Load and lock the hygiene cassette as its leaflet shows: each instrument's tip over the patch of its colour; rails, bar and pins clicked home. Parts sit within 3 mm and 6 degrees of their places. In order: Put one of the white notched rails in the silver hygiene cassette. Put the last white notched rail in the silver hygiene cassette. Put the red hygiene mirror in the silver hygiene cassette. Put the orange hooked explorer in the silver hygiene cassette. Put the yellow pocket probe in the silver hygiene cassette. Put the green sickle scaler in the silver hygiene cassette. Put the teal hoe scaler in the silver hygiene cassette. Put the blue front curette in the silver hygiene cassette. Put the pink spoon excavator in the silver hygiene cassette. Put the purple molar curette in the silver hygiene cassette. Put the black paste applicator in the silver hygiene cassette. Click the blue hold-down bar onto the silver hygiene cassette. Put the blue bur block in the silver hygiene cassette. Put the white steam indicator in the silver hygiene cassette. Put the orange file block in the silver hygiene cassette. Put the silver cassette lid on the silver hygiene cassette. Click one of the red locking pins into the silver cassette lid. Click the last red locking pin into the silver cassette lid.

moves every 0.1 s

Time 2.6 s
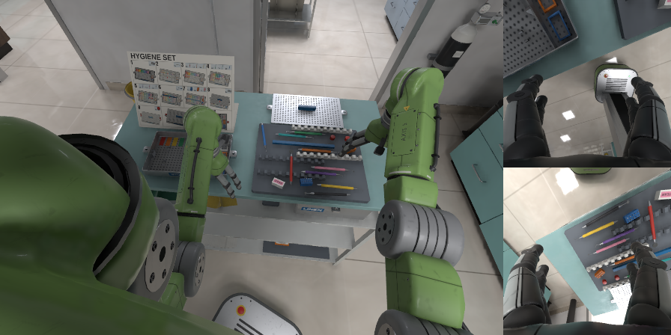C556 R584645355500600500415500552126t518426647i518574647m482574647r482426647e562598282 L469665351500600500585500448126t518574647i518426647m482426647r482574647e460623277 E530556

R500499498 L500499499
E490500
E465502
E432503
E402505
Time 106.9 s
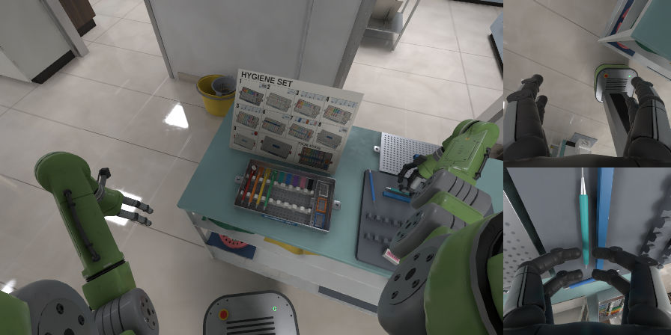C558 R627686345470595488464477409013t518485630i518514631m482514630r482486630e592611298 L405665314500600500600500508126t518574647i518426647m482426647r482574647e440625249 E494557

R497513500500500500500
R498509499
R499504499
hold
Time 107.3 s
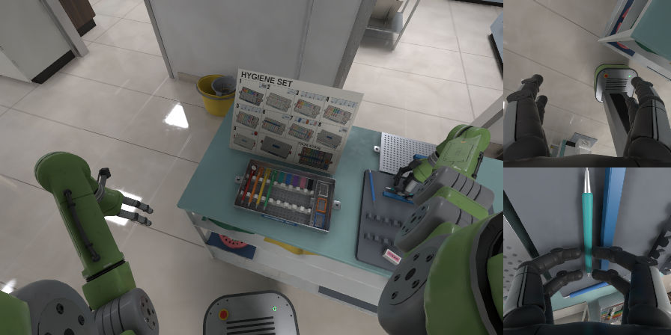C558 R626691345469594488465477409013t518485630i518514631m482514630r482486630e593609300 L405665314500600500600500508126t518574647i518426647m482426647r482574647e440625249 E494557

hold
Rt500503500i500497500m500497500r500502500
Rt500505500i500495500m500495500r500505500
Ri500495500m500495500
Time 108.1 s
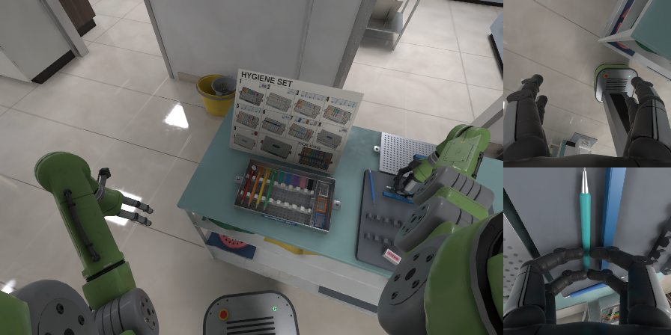C558 R626691345470595488464477409005t518489630i518510631m482506631r482493631e593609300 L405665314500600500600500508126t518574647i518426647m482426647r482574647e440625249 E494557

Rt500503498i500495497m500497497r500503497
Rt500504499i500494498m500496497r500504497
Rt500504498i500493497m500495497r500504497
Rt500505498i500492496m500495497r500505497
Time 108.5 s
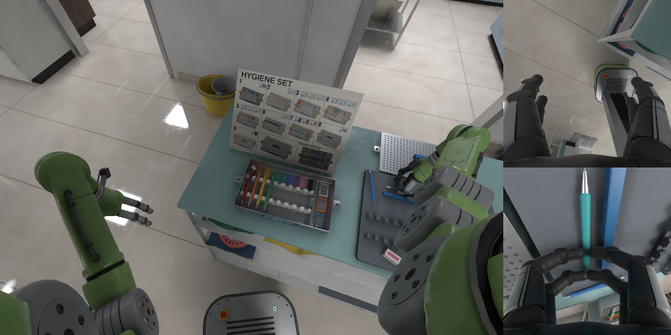C558 R626691345470595488464477409005t518489630i518510631m482506630r482493629e593609300 L405665314500600500600500508126t518574647i518426647m482426647r482574647e440625249 E494557

Ri500491495m500494497r500506497
hold
hold
hold
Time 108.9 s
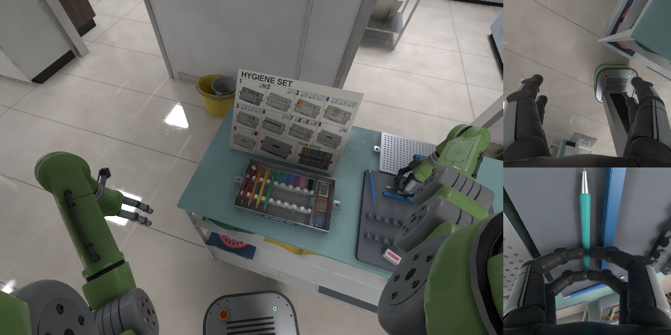C558 R626691345470595488464477409004t518489631i518510631m482506630r482494629e593609300 L405665314500600500600500508126t518574647i518426647m482426647r482574647e440625249 E494557

R499491498
R498482499
R491471500501496500500
R479466502502491500500
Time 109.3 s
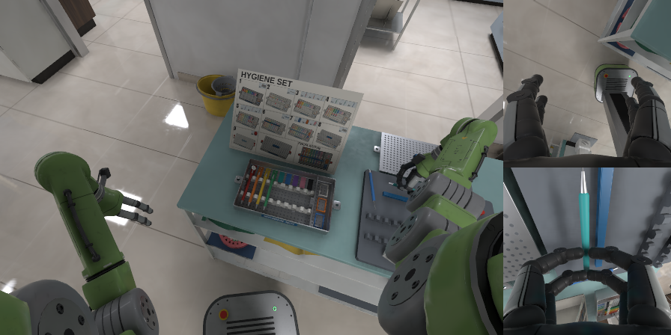C558 R624682345470595488468479408004t518489631i518509631m482506630r482494629e590612298 L404665314500600500600500508126t518574647i518426647m482426647r482574647e440625249 E494557

R460474505504484499500
R444485508505478499500t500506496i500492496
R435495509505474500500
R434498510505473501500
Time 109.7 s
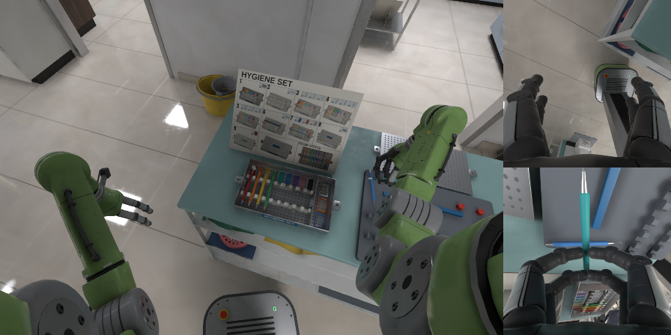C558 R605677349476596488493486401004t518489631i518509631m482506630r482494629e575621294 L405665314500600500600500508126t518574647i518426647m482426647r482574647e440625250 E494557

R435500508506473501500
R435499506506473502500
R435499502506473503500
R435499499506472503500
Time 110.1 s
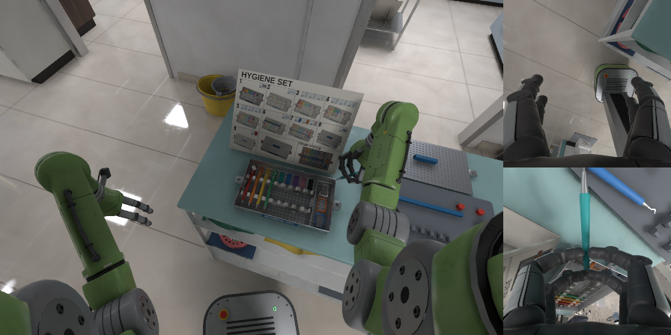C558 R579677352480597488531494405004t518489631i518509631m482506630r482494629e561625290 L405665314500600500600500508126t518574647i518426647m482426647r482574647e440625249 E494557

R435500495506472504500
R436500491505472505500e475502484 Le500501501
R437500486504473505500
R438500483504473506500
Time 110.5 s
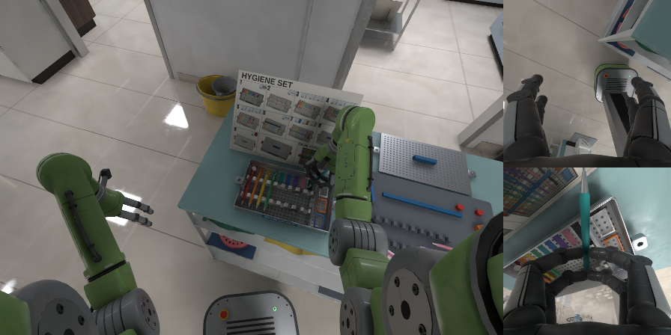C558 R549678349480597487570505428004t518489631i518509631m482506630r482494629e550628283 L405666314500600500600500508126t518574647i518426647m482426647r482574647e440626249 E494557

R440500479504473506500
R441500477504474506500
R446502478503476506500
R453504480501479506500
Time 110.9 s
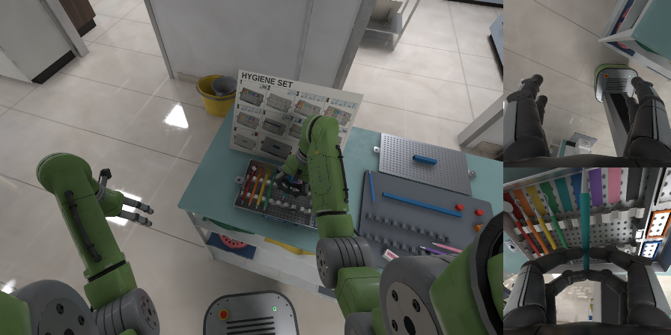C558 R525678341478596484590514459004t518489631i518509631m482506630r482494629e543630275 L405666314500600500600500508126t518574647i518426647m482426647r482574647e441626250 E494557

R467509486500485505500
R480513491500491504500
R491512496
R498508498
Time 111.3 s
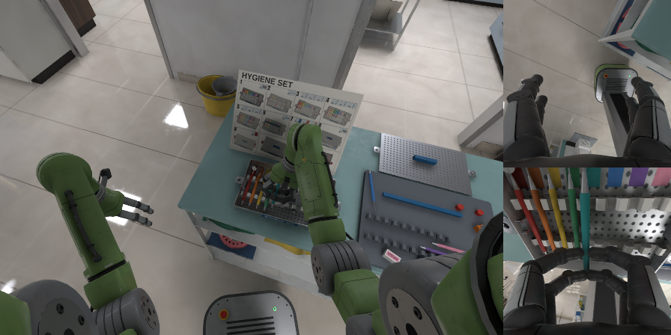C558 R517683338477596482594517470004t518489631i518509631m482506630r482494629e541632273 L405666314500600500600500508126t518574647i518426647m482426647r482574647e441626250 E494557

R501504499
R501502499
hold
R500500500
hold
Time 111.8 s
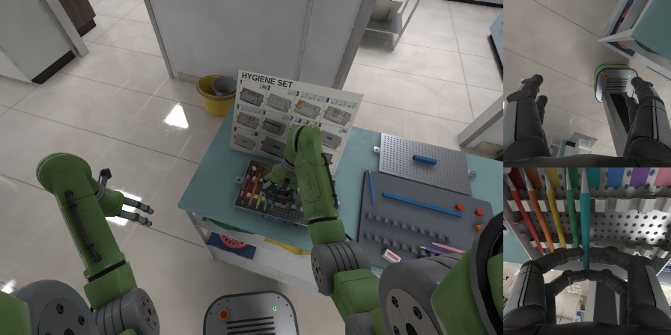C558 R517684338476595482594517469004t518489631i518509631m482506630r482494629e541633273 L405666314500600500600500508126t518574647i518426647m482426647r482574647e440626250 E494557

hold
R502504499502499499500
R502510499503498499500
R502515499
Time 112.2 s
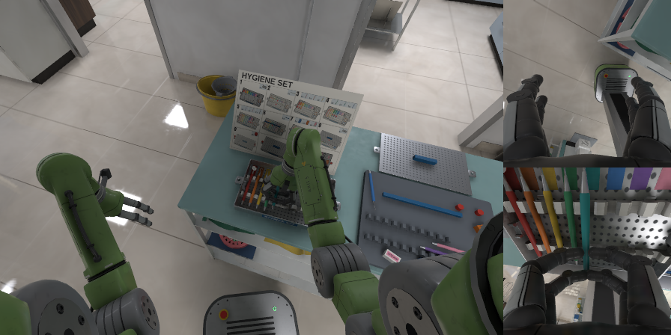C558 R517687338477596484594517471004t518489631i518509631m482506630r482494629e541634272 L405666314500600500600500508126t518574647i518426647m482426647r482574647e440626250 E494557

R501516499
R501514499501500500500
R501510499t500505497i500494497m500496498r500504498
R501505499t500502499i500498499m500498499r500501499
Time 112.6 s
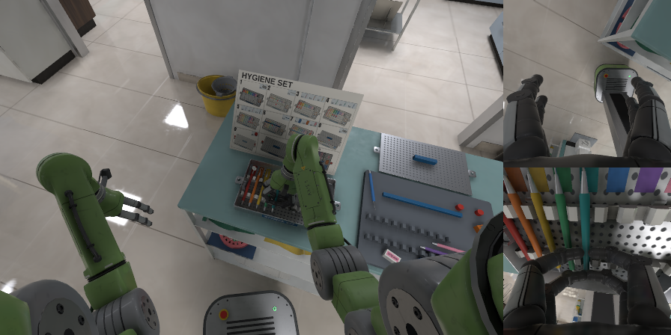C558 R518693338478596484594517471004t518489631i518509631m482506630r482494629e541636271 L405666314500600500600500508126t518574647i518426647m482426647r482574647e440626250 E494557

Rt500499500i500501500m500501500r500499500
Rt500498500r500499500
Rt500497500i500502500m500502500r500498500
Rt500496500i500505500m500507500r500494500
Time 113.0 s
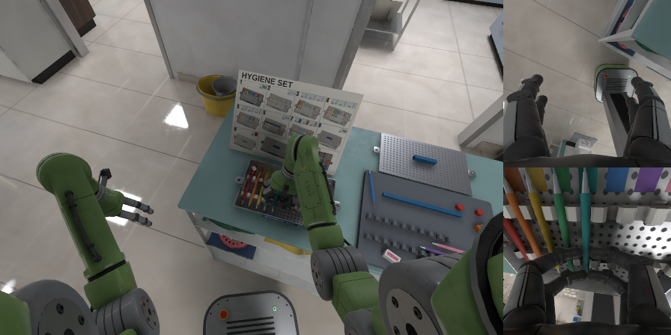C558 R518693338478596484594517471008t518487631i518511631m482507630r482491630e541636271 L405666314500600500600500508126t518574647i518426647m482426647r482574647e440626250 E494557

Rt500498500i500504500
Rr500496501
Rm500503501r500498501
hold
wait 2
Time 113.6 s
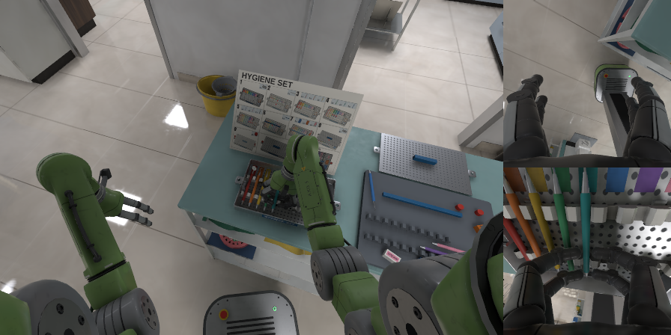C558 R518693338478596484594517471013t518485631i518514631m482514631r482486631e541636271 L405666314500600500600500508126t518574647i518426647m482426647r482574647e440626250 E494557

R500497499
R500493499
R500487499
R501482500
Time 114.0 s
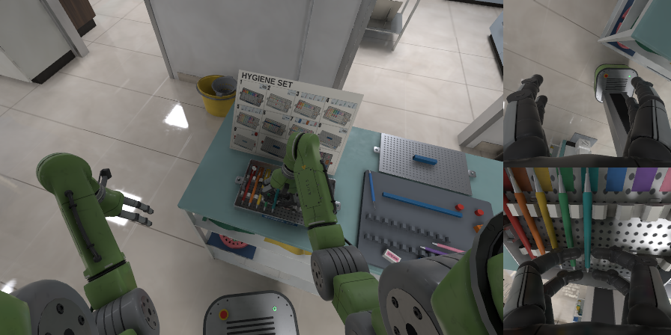C558 R518689338477596485594517471013t518485631i518514631m482514631r482486631e541636271 L405666314500600500600500508126t518574647i518426647m482426647r482574647e440626250 E494557

R506474502500500499500
R514470506500499498500
R529476515501498496500
R543486522502497494500
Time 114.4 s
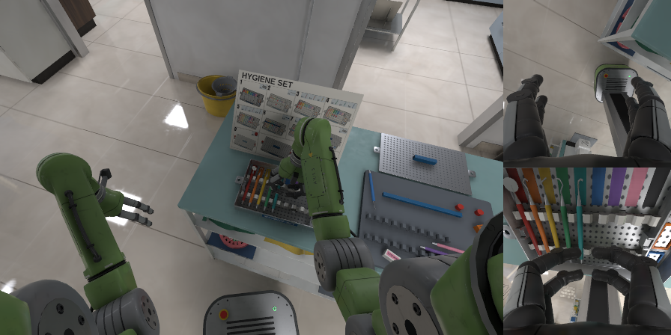C558 R527679343482597486595514473013t518485631i518514631m482514631r482486631e542631275 L405666314500600500600500508126t518574647i518426647m482426647r482574647e441626250 E494557

R551493526502497493500
R553497526502497492500
R555499523503498492500
R556499518503498492500
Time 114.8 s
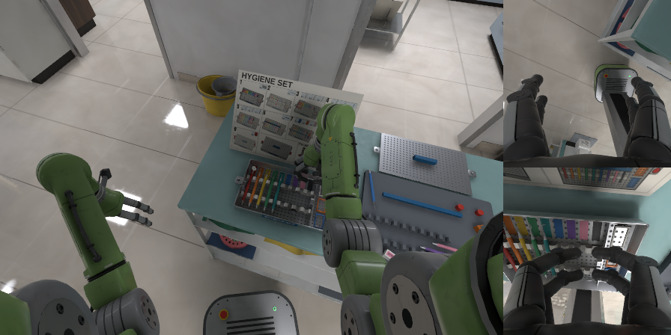C558 R546678351491599487597506477013t518485631i518514631m482514631r482486631e546626283 L405666314500600500600500508126t518574647i518426647m482426647r482574647e440626249 E494557

R558499512503497491500
R559499506504497491500
R559499501504497492500
R559499497504498492500
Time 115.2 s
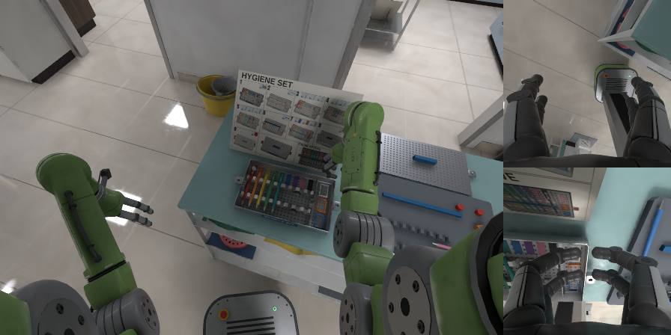C558 R571678355502600491598496480013t518485631i518514631m482514631r482486631e552624285 L405666314500600500600500508126t518574647i518426647m482426647r482574647e440626249 E494557

R559500493503498491500
R558501490503498492500
R552503490503498493500
R544506491503499493500
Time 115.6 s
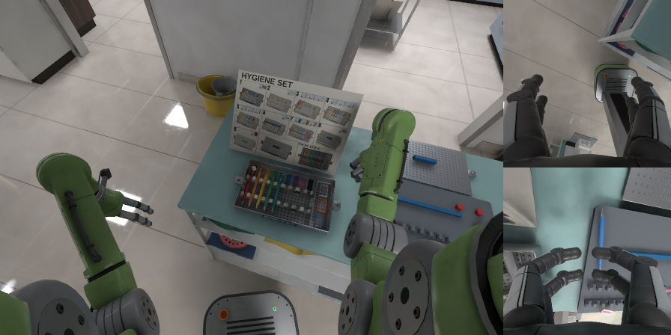C558 R595678351512599495598487483013t518485631i518514631m482514631r482486631e558625283 L405666314500600500600500508126t518574647i518426647m482426647r482574647e440626249 E494557

R529510494502499495500
R516513496501499497500
R507512498
R502509499
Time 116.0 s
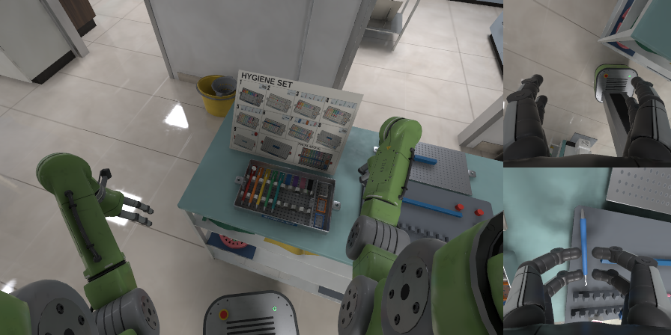C558 R604684350517599497597483483013t518485631i518514631m482514631r482486631e559627282 L405666314500600500600500508126t518574647i518426647m482426647r482574647e440626250 E494557

R500505499
R499502499
R499500499
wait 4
R499499499
hold
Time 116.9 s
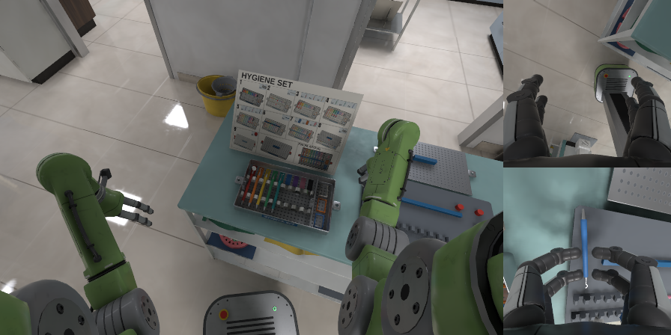C558 R604685350517598497597483483013t518485631i518514631m482514631r482486631e559628282 L405666314500600500600500508126t518574647i518426647m482426647r482574647e440626249 E494557

R499499499
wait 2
R500504498
R500510496
R500515496
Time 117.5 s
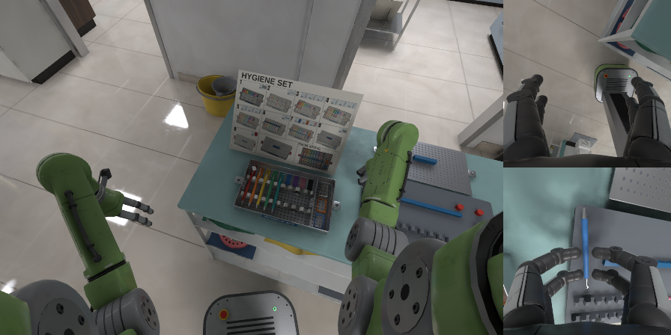C558 R604687349517598497597483484013t518485631i518514631m482514631r482486631e559629282 L405666314500600500600500508126t518574647i518426647m482426647r482574647e440626249 E494557

R500516497
R500513498
R499510499
hold
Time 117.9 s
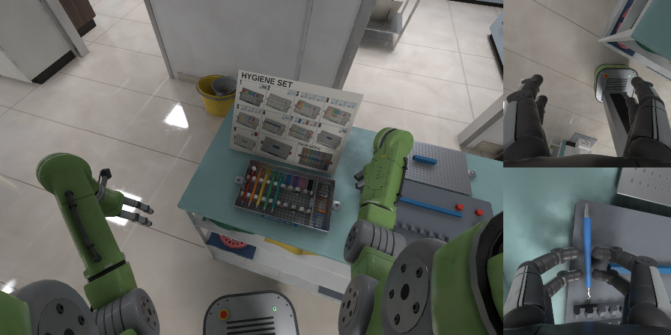C558 R604693349517598497597483483013t518485631i518514631m482514631r482486631e559630281 L405666314500600500600500508126t518574647i518426647m482426647r482574647e440626249 E494557

hold
hold
Rt500503500i500497500m500497500r500503500
Rt500506500i500494500m500495500r500505500
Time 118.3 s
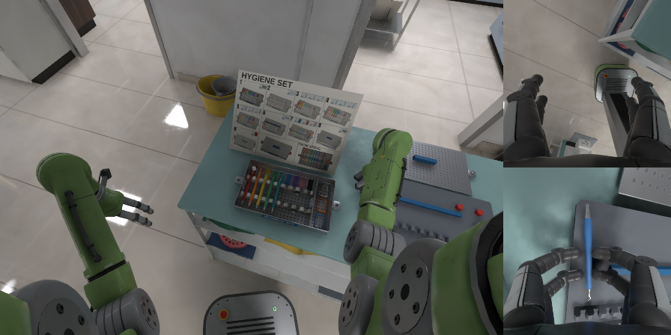C558 R604693349517598497597483483012t518486631i518514631m482514631r482487631e559630281 L405666314500600500600500508126t518574647i518426647m482426647r482574647e440626250 E494557

Rm500495500r500505500
Rt500504500i500494500m500495500r500505500
Rt500500499i500497498m500498499r500502499
Rt500502497i500494495m500495496r500505496
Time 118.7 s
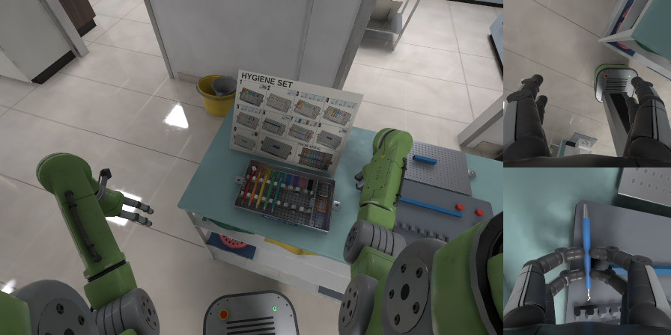C558 R604693349517598497597483483005t518490631i518510632m482510631r482490631e559630281 L405666314500600500600500508126t518574647i518426647m482426647r482574647e440626250 E494557

Rt500503497i500493495m500494496r500506496
Rm500494496
R500500499t500504498i500493496m500493496r500507496
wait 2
R500492499
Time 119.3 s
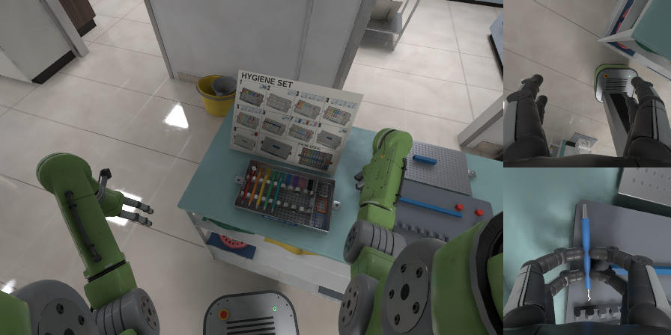C558 R604693349517598497597483483004t518490630i518510631m482510631r482490631e559630281 L405666314500600500600500508126t518574647i518426647m482426647r482574647e440626250 E494557

R499482499500501500500
R495470500501505500500
R487465501500512500500
R474471504500523500500
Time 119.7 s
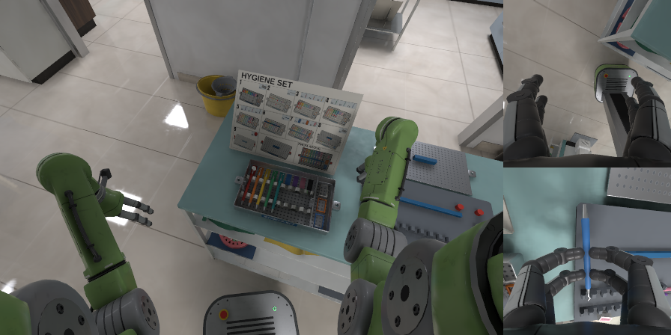C558 R601683349517598497595483476004t518490630i518510631m482510631r482490631e558628281 L405666314500600500600500508126t518574647i518426647m482426647r482574647e440626249 E494557

R462482507500534500500
R457492508500539500500
R456497508499541501500
R457499507500541501500
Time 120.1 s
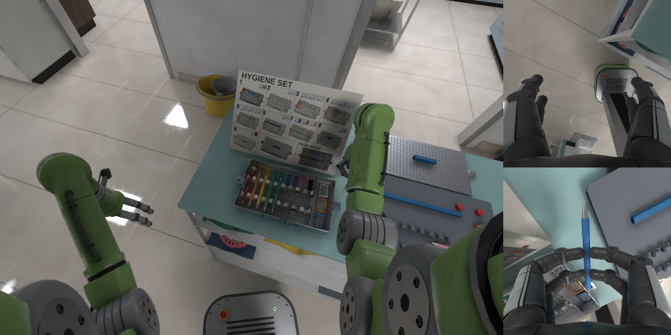C558 R582678353512598487565483426004t518490630i518510631m482510631r482490631e555626286 L405666314500600500600500508126t518574647i518426647m482426647r482574647e440626249 E494557

R457499506500540500500
R456500504500540501500
R457499503500540501500
R458499501500540501500
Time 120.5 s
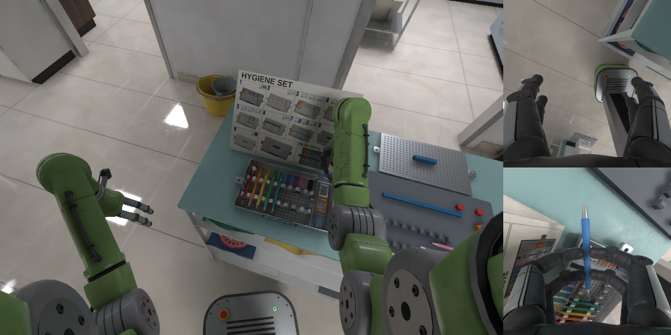C558 R564678355503598483513483402004t518490630i518510631m482510631r482490631e550626290 L405666314500600500600500508126t518574647i518426647m482426647r482574647e440626249 E494557

R457499499501540501500
R457500497501540501500
R458500495500540500500
R459499492500541501500
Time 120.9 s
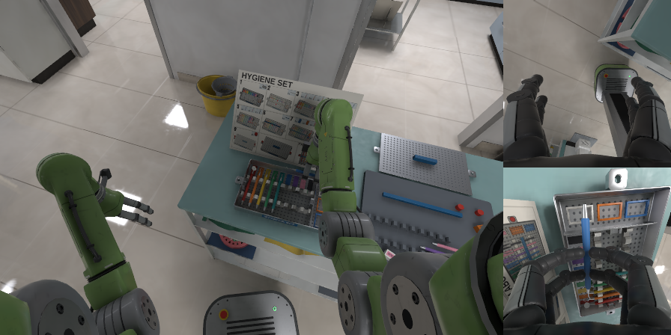C558 R546678354494599485457484411004t518490630i518510631m482510631r482490631e546630289 L405666314500600500600500508126t518574647i518426647m482426647r482574647e440626249 E494557

R459499490500540501500
R459500488500540501500
R458500487500540501500
R458500486500541501500
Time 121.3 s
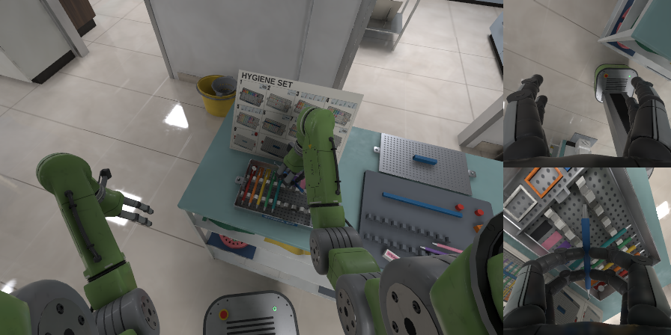C558 R528678350486599492415484450004t518490630i518510631m482510631r482490631e542637282 L405666314500600500600500508126t518574647i518426647m482426647r482574647e440626249 E494557

R459499486500540501500
R463499487500536501500
R469500489500530501500
R477500491500523501500
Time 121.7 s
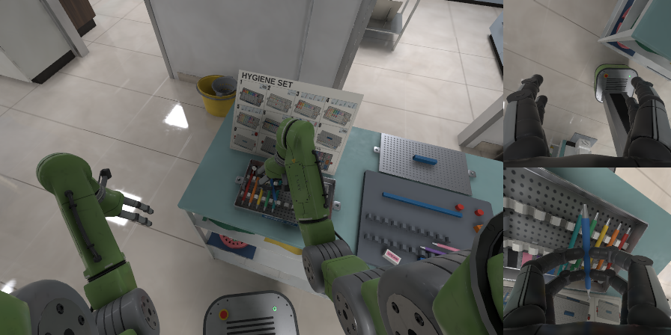C558 R513678346483599500401483495004t518490630i518510631m482510631r482490631e538643276 L405666314500600500600500508126t518574647i518426647m482426647r482574647e441626250 E494557

R485500494500516501500
R493499497500508501500
hold
hold
R501500499
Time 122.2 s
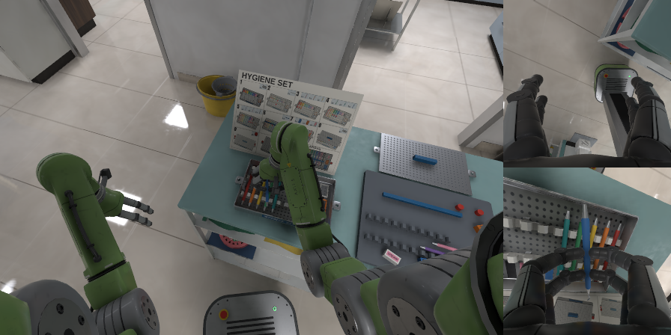C558 R510678345483598502402483506004t518490630i518510631m482510631r482490631e537643274 L405666314500600500600500508126t518574647i518426647m482426647r482574647e440626250 E494557

Rr500508495 B500500499
B501503489
B504510473
B507517455
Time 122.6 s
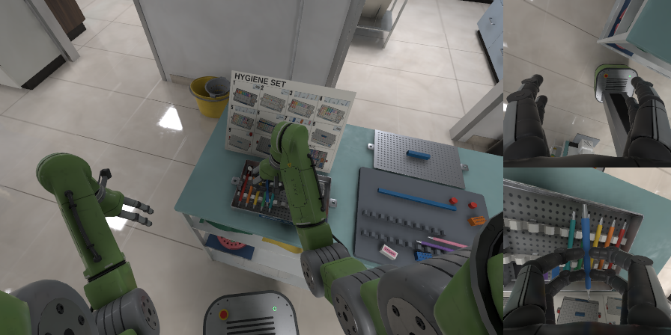C558 R509678346482598502402482505004t518490630i518510631m482510631r482490631e536644274 L404666314500600500600500508126t518574647i518426647m482426647r482574647e439626250 E494557

B509521443
B509522438
B509521443
B507517454
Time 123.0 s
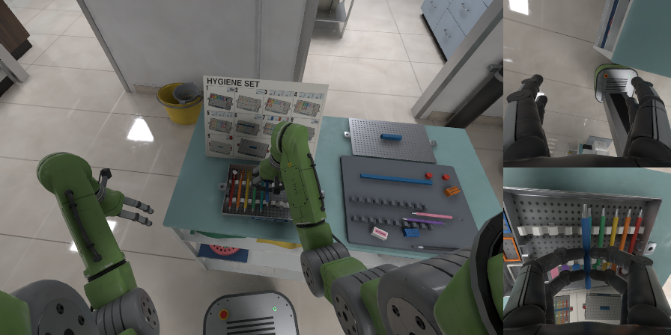C558 R510679345483598501402483505004t518490630i518510631m482510631r482490631e539643274 L405666314500600500600500508126t518574647i518426647m482426647r482574647e442626248 E494557

B504511471
R503499498500500500500
hold
hold
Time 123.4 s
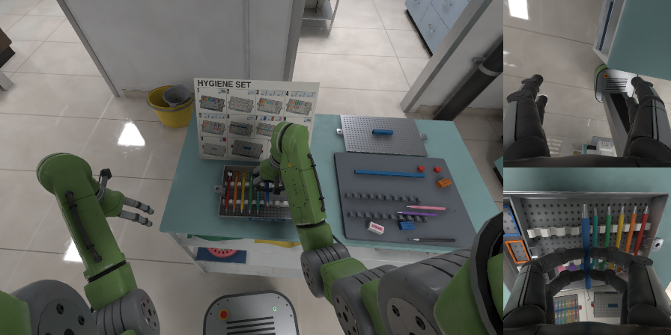C558 R510678345483599501402483505004t518490630i518510631m482510631r482490631e538644273 L405666314500600500600500508126t518574647i518426647m482426647r482574647e441626249 E494557

hold
hold
hold
R498504500
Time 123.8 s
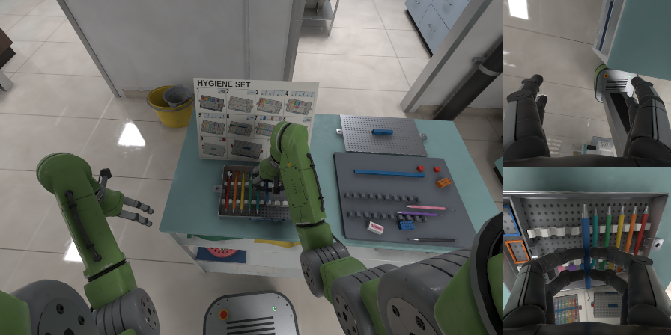C558 R510678345483599501402483505004t518490630i518510631m482510631r482490631e537643274 L405666314500600500600500508126t518574647i518426647m482426647r482574647e440626250 E494557

R498509500
R500512499
R501512499
R501511499
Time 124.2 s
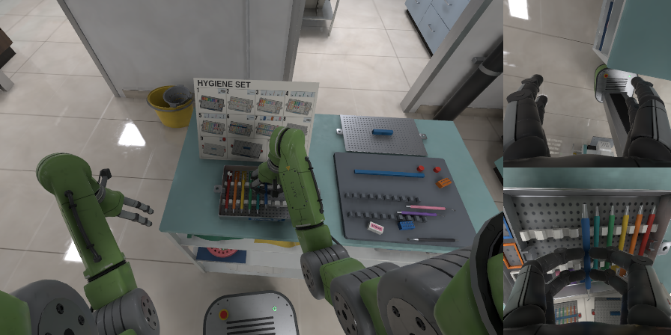C558 R509684346483599501402483506004t518490630i518510631m482510631r482490631e537644273 L405666314500600500600500508126t518574647i518426647m482426647r482574647e440626250 E494557

R500508500
R500505499
R500502499500500500500
hold
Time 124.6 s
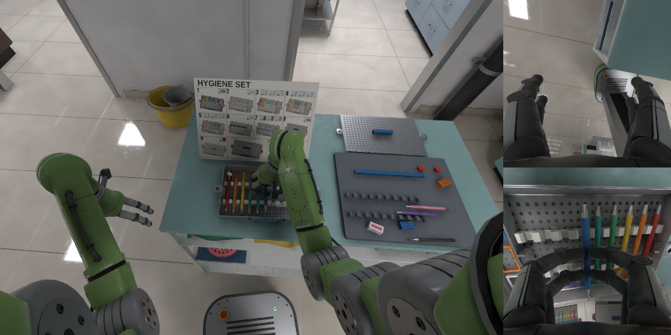C558 R509686346483599501402483506004t518490630i518510631m482510631r482490631e538644272 L405666314500600500600500508126t518574647i518426647m482426647r482574647e441626249 E494557

hold
hold
hold
Rt500503499
R501500499
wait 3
R501503499500501500500
